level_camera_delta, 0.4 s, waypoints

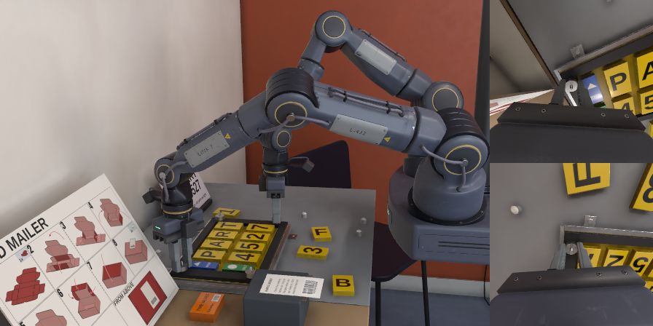R 65 571 1421, 0 100 0, -7 0 -100, 22. L -163 571 1157, 0 100 0, 68 0 73, 22. Base. Camera 1413, -1 28 96, 100 4 0

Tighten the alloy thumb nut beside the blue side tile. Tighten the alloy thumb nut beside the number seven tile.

R501502499500607500478 L500501500500607500478 B500500500
